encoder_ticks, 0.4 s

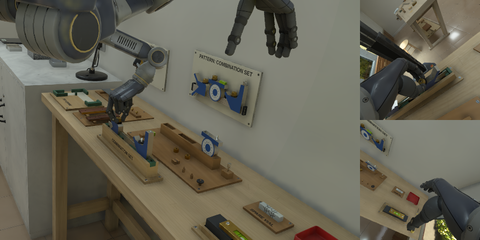R joints -27 107 54 109 -80 -113 -77, 411 -321 441, 0 0 -100, 100 0 0, 96, tips 15 -12 123, 21 106 124, 4 106 125, -13 107 122, -28 104 102. L joints 35 78 -104 71 103 -104 -147, 413 223 101, 0 0 -100, 100 -8 0, 9, tips 15 -35 124, 23 -60 125, 6 -59 125, -10 -43 56, -22 -41 51. Torso joints 692. Base. Camera -96 -798 534, 56 75 -34, 82 -56 12
1740,3261,2667,3289,1143,765,1170,96,15,-12,123,21,106,124,4,106,125,-13,107,122,-28,104,102,2443,2935,861,2854,3223,867,380,9,15,-35,124,23,-60,125,6,-59,125,-10,-43,56,-22,-41,51,692,0,0,2048

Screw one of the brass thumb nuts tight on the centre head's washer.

1741,3262,2668,3288,1143,765,1171,96,15,-12,123,21,106,124,4,106,125,-13,107,122,-28,104,102,2434,2939,854,2867,3201,860,343,0,14,-40,122,23,-58,124,6,-57,123,-10,-44,55,-21,-41,52,691,0,0,2048
